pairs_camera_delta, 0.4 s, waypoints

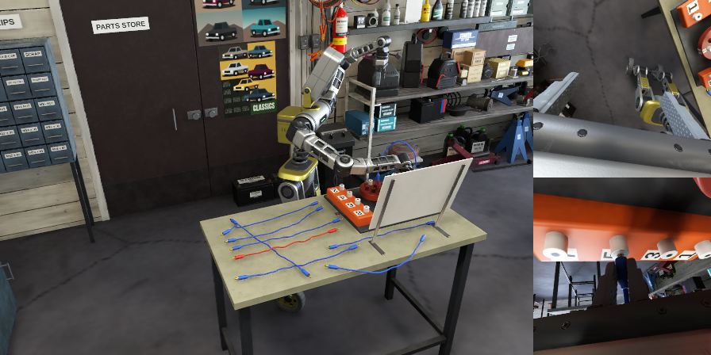R 738 26 2182, 46 50 73, -70 -30 64, 15. L 639 -549 2429, 4 89 45, -42 42 -80, 110. Base. Camera 1151, -4 -89 -45

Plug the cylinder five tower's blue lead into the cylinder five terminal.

R: position x=-1 y=+22 z=+9 rotation rx=-0.7 ry=-0.2 rz=+1.5 grip=-15 | L: position x=+0 y=+0 z=+0 | base forward=-1 left=+0 turn_left=+0.0
